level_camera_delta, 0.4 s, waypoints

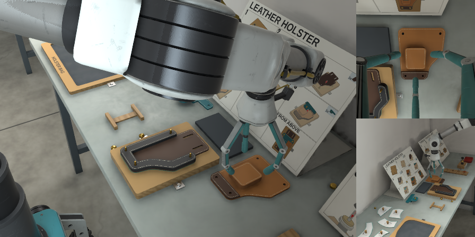R 161 650 613, 0 100 0, 1 0 -100, 76, tips 0 -45 199, 39 22 199, -38 22 199. Base. Camera 704, 0 64 76, 100 0 0

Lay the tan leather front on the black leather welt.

R500507500500499500504t500499500i502501500m498501500 B500500500
